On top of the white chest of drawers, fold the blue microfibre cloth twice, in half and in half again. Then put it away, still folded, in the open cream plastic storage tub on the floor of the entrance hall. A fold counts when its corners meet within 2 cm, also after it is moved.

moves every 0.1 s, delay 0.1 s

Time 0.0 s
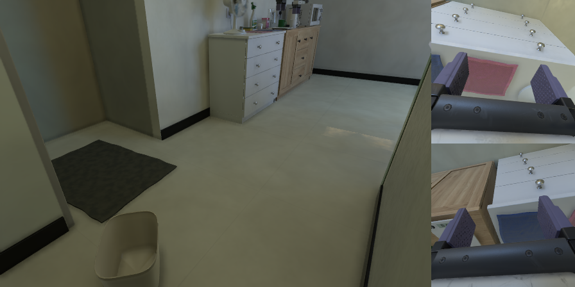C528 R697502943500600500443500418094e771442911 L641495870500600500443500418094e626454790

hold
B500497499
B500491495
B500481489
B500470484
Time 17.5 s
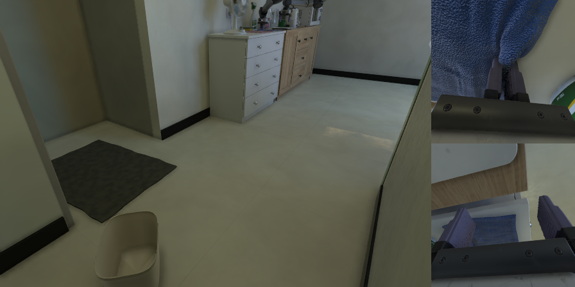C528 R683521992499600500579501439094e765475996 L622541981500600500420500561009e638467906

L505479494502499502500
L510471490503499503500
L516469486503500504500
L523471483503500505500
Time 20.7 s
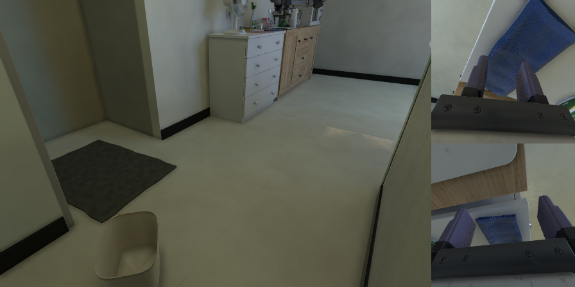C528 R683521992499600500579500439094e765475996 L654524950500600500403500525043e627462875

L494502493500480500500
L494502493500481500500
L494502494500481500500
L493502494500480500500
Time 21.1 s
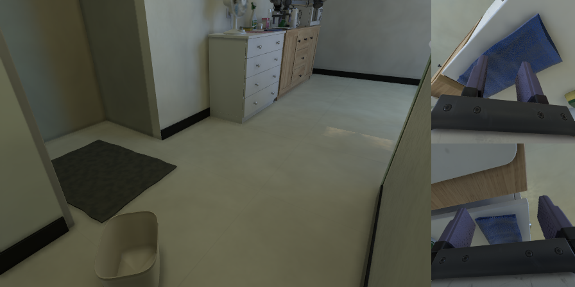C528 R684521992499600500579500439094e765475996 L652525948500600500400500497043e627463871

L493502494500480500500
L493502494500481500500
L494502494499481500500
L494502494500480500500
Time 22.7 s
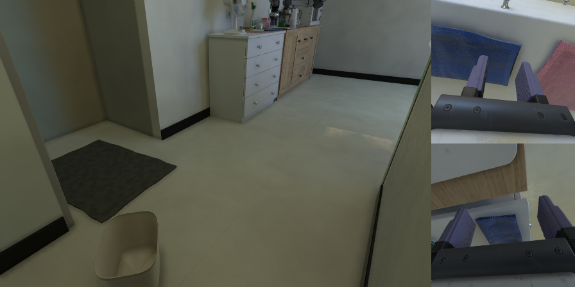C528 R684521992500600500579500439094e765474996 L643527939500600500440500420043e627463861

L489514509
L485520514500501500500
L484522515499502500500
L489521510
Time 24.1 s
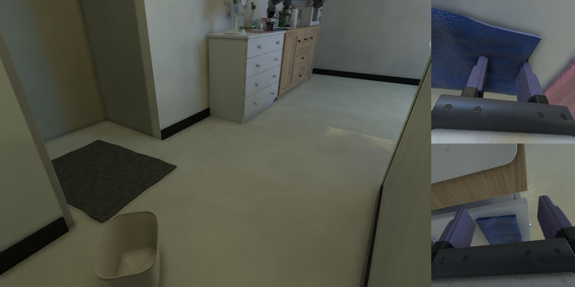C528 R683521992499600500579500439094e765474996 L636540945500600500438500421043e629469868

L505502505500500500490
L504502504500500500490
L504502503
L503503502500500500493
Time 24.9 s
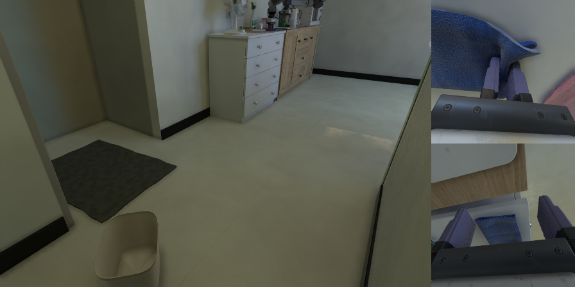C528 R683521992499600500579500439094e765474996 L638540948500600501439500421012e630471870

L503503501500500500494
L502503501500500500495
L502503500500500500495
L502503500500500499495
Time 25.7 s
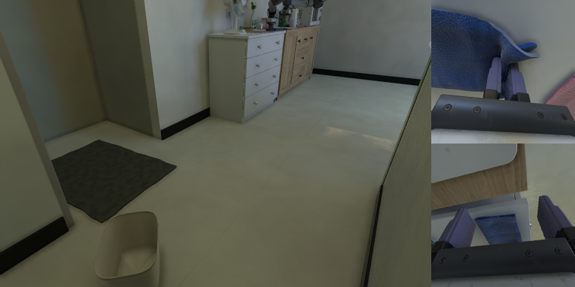C528 R683521992499600500579501439094e765474996 L639540949500600500439500421009e630471871

R545500504500503499500 L511474510495500503500
R552500504500504500500 L514472517494500504500
R557500505500504500500 L517475524494500505500
R558500505499504500500 L521483528494501504500
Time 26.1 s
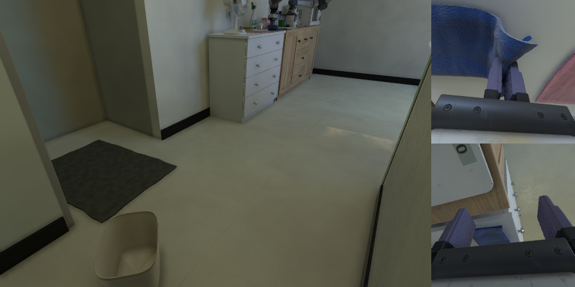C528 R702521994499600501576501435094e780478999 L643529954495600493439492421009e630469876

R559500505499504499500 L524493530495501504500
R559500504499505499500 L524501530495500504500
R558500504500505499500 L521512527494500505500
R557500504500504500500 L518520522494500505500
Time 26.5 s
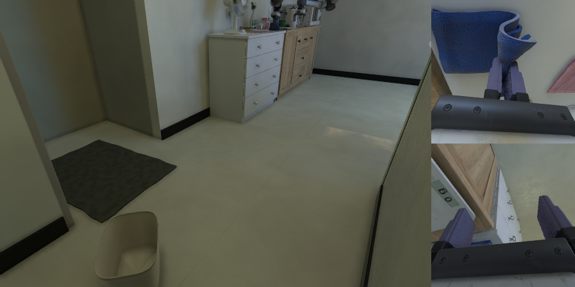C528 R723521995500600500573500431094e804480999 L651527965491599487439484422009e634471892

R558500504500504500500 L512523515495500504500e517507527
R558500504500504500500 L506520508496500503516
R557500505500504499500 L501512503498500502500
R557500505499504499500 L501504501500500501531
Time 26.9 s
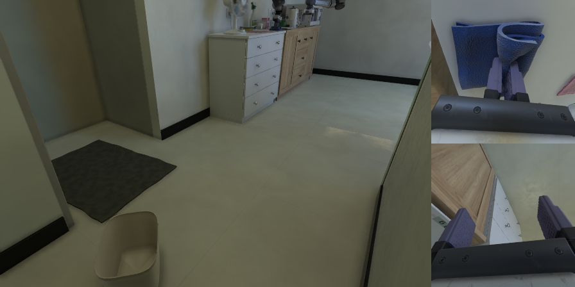C528 R747521997500600500568501427094e828478999 L657535972485597480441475424008e641474904

R557500504499505499500 L503496504501500499500
R558500504500505500500 L507491508503500498530
R557499504500504500500 L508484510507500495500
R558499505500504500500 L507480508511500492523
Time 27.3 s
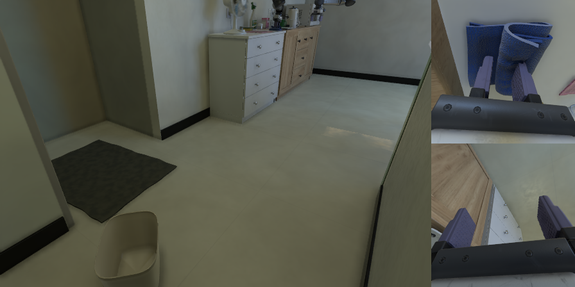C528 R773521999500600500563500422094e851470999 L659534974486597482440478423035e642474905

R557500504500504500500 L507478499512500490500
R557500504500504499500 L510479491511500491517
R558500503499505499500 L514485484507500494500
R557501501499505500500 L515493482503500497500
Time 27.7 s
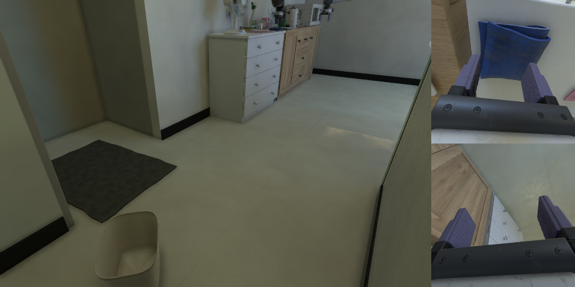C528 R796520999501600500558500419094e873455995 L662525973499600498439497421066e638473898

R553505489500503500500 L510498488501500499500
R545510474500502500500
R535514461
R527517454 L499501500
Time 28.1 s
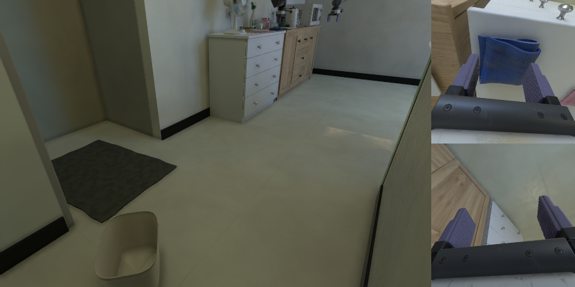C528 R817523995500600500554500416094e886437986 L666524969500600500439500421066e636474893

R521521451
R515525452499500501500
R503533457498500503500
R490540463497500505500
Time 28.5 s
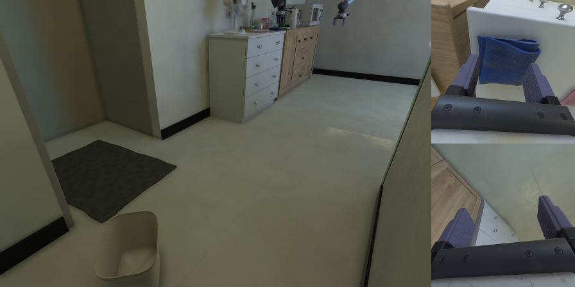C528 R825532976499600499554500416094e889434983 L666524969500600499439500421066e636474893

R482545467496500506500
R480546470496500506500
R479546470496500506500e486548499
R479545470496500506500
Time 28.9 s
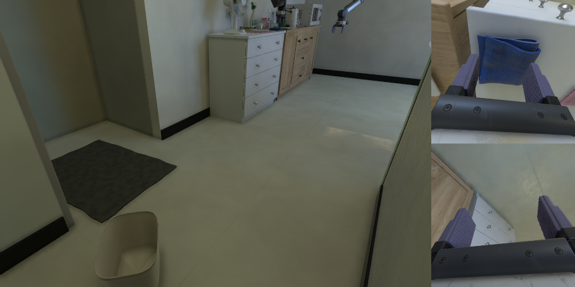C528 R818551962491599494554500416094e885452983 L666524969500600499439500421066e636474893

R479545471496500507500
R480545470495500507500
R481544471496500506500
R481541473496500506500
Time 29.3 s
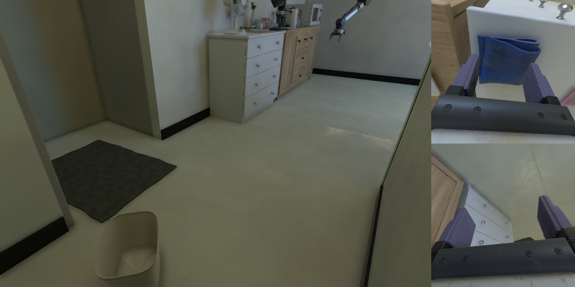C528 R810570950482597487554499416094e879471980 L666524969500600499439500421066e636474893

R484533479497500505500
R489523485498500503500
R495512492
hold
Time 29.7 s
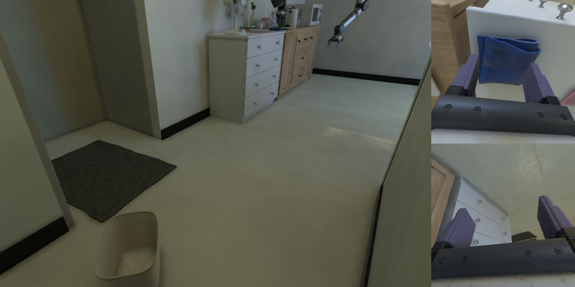C528 R804582942476596484555499416094e873484974 L666524969500600499439499421066e636474893

hold
hold
hold
L494507503
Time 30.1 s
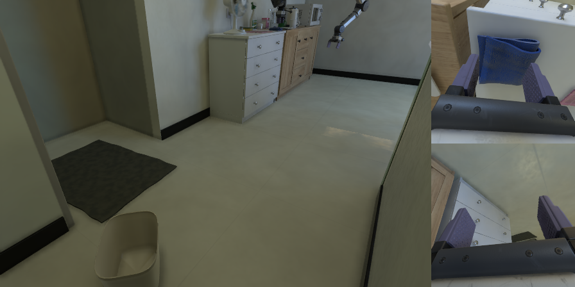C528 R804582942476596484555499416094e872485974 L666524969500600499439500421066e636474893

L487516507
L482523510501500500500
L481526511
L487524508e504503505
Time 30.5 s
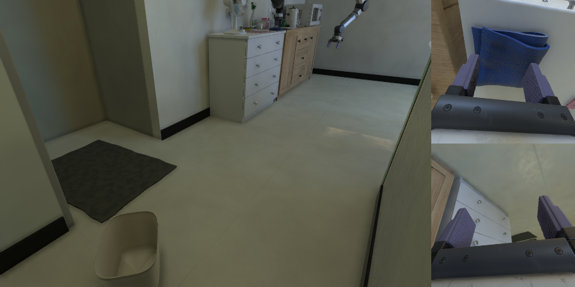C528 R804582942476596484555499416094e872485974 L660531972500600500439500421066e637475894

L494519504
L498512502
L500508500
L500504500
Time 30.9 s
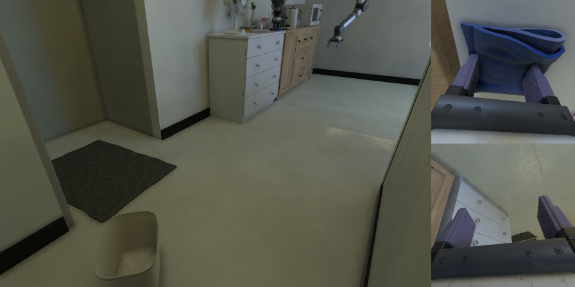C528 R804582942476596484555499416094e872485974 L658538974500600500439500421066e639477895

hold
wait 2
L501502501500500500490
L504502503
L506502505500500500490
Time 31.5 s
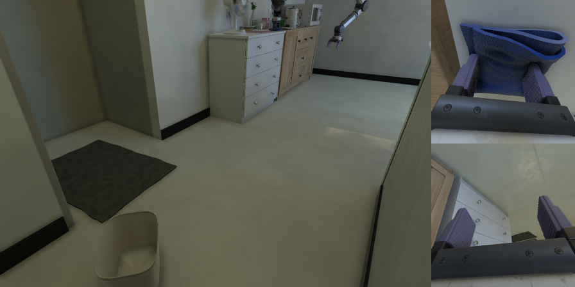C528 R804582941476596484555499416094e872485974 L658538974500600500439500421065e639477895

L506502505499500500490
L505503504499500500490
L505503505500500500490
L505502505500500500490
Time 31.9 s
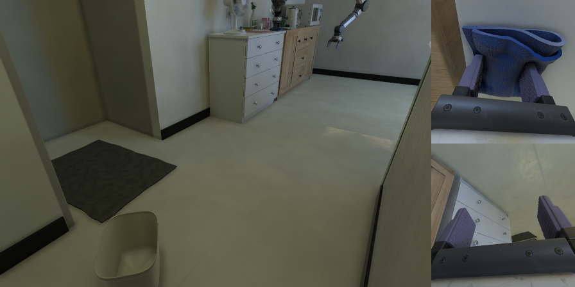C528 R804582942476596484555499416094e872485974 L659538976500600499439499421054e640477898

L505502505500500500490
L505503504500500500490
L504503504500500500490
L504502503500500500490
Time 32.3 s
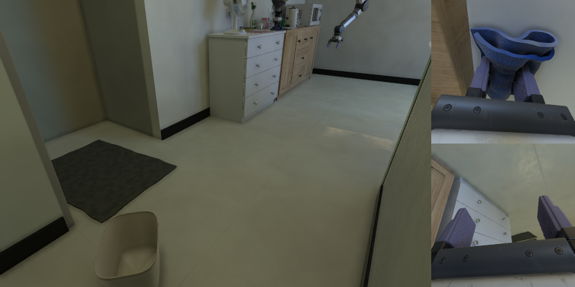C528 R804582942476596484555499416094e872485974 L661538978500600500439500421036e642478900

L503503501500500500490
L502503500500500499490
L501503499500500499490
L501503499500500500490
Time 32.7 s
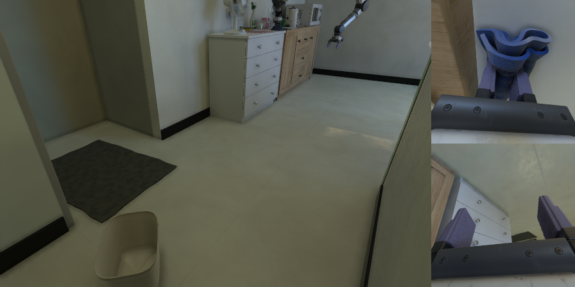C528 R804582942476596484555499416094e872485974 L662538979500600500439500421019e642478901

L501503498500500500490
L501503498500500500491
L501503498500500500491
hold
hold
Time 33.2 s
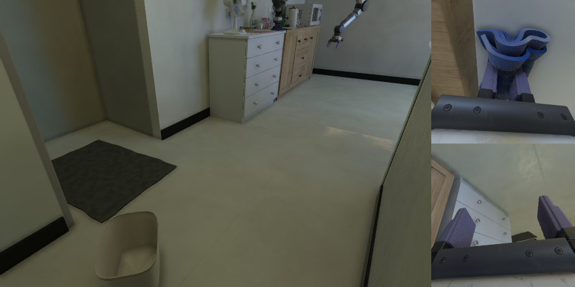C528 R804582942476596484555500416094e872485974 L662538979500600500439500421018e642478901

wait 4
L501490499
L502479497
L505470488
L510468476
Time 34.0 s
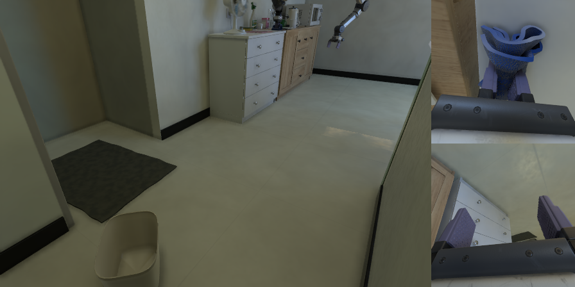C528 R804582942476596484555499416094e872485974 L662534979500600500439500421018e641477900

L516476462
L521488452499501499500
L524495446e489500464
L525496446e490498464
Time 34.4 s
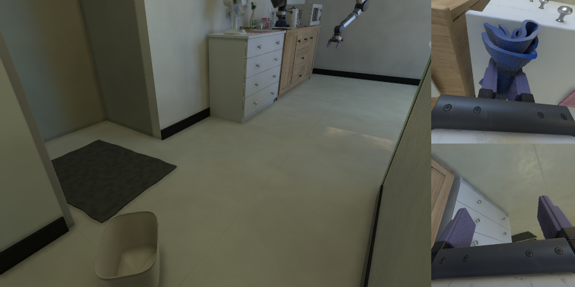C528 R804582942476596484555499416094e872485974 L667525968499600501439500421018e636475890

L524496446
L523499446499501500500
L521510449499505500500
L517523454499510499500
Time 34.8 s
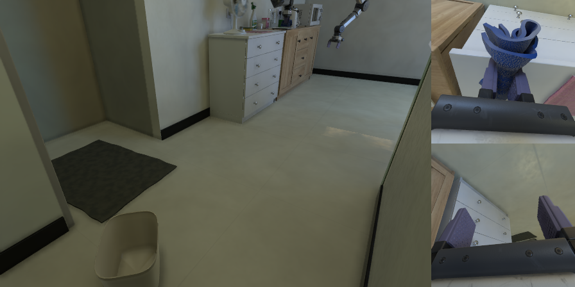C528 R804582942476596484555499416094e872485974 L678523943500600500438500421018e633474875

L512536461500515499500
L508545467500518500500
L506549470500519500500e504507481
L506550471500520500500
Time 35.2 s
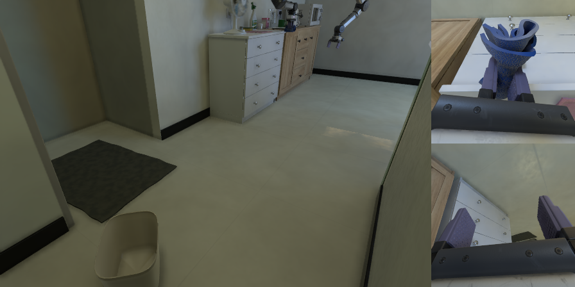C528 R804582942476596484555499416094e872485974 L683534928500600500427500431018e634477863

L507549471500520500500
L509549471500520500500
L512549472500520499500
L514549474500520499500
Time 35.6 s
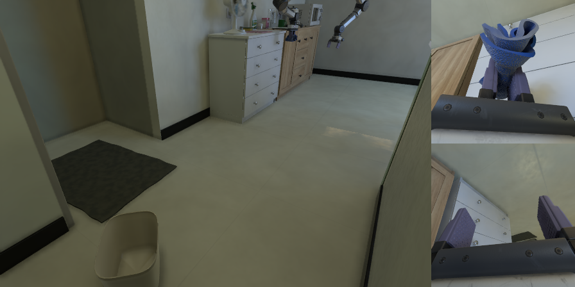C528 R804582942476596484555499416094e872485974 L686554916500600499411499454017e637481857

L516549475500520500500e513516500
L516549475501520500500e514517502
L517549475501520500500e516519502
L517549473500519500500e518520502
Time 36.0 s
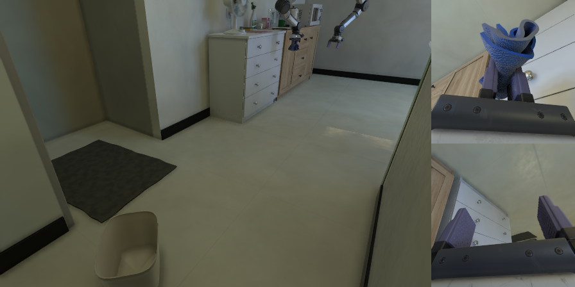C528 R804582942476596484555499416094e872485974 L692577904500600500401500483017e642488856

L517548474500519500500
L516548475500520500500
L516547476500520500500
L515543477500518500500
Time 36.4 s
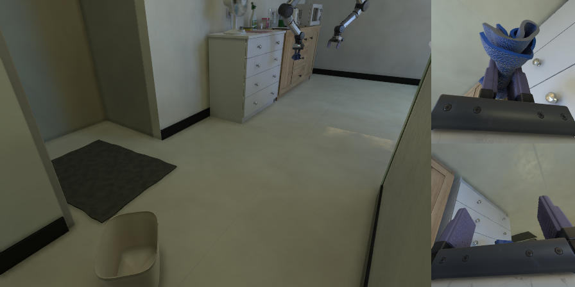C528 R804582942476596484555499416094e872485974 L699598893500600499401500510017e651497857

L512535480500515500500
L508525486500511500500
L504513493500506500500e507506506
hold
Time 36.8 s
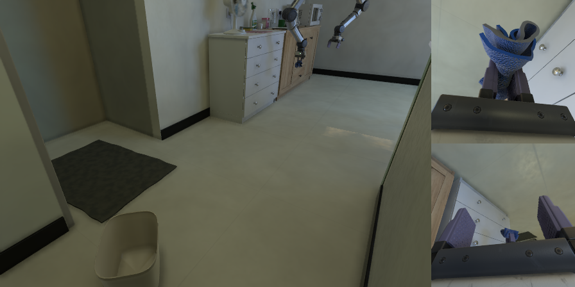C528 R804582941476596484555499416094e872485974 L705613885500600500405500531017e659504859

L500500501
hold
hold
hold
hold
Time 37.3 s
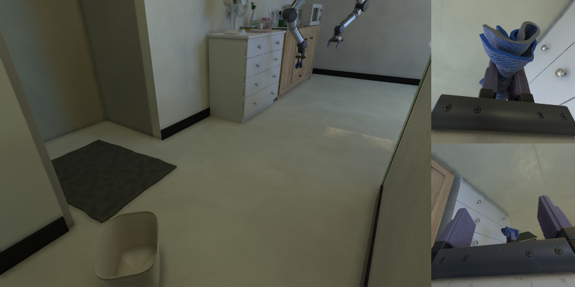C528 R804582942476596484555499416094e872485974 L705614885500600499405500532017e660504860

B499501500
B498504501
B496509502
B495513503
B493518504
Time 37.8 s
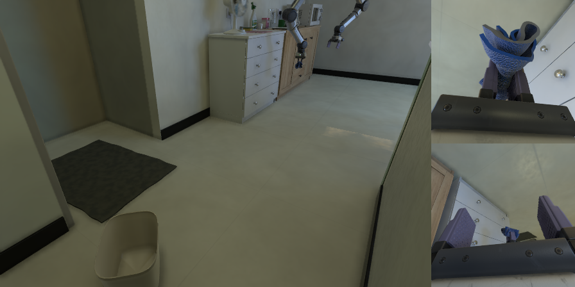C528 R803582940476596484555499416094e871485972 L704614883500600500405500531017e659504858

B491522505
L500500499500502500500 B489526505
B488530506
B487534507
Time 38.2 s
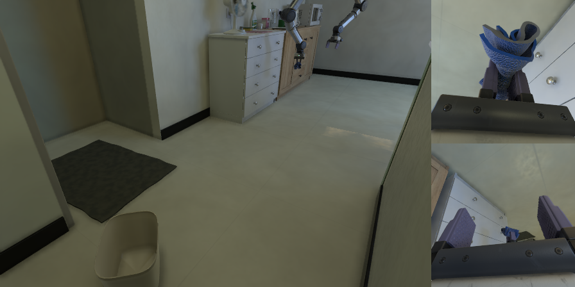C528 R796582932477596483556499417094e865485966 L698614874500600499405500531017e654504849

B485538508
B484541509
B483545510
B482549511
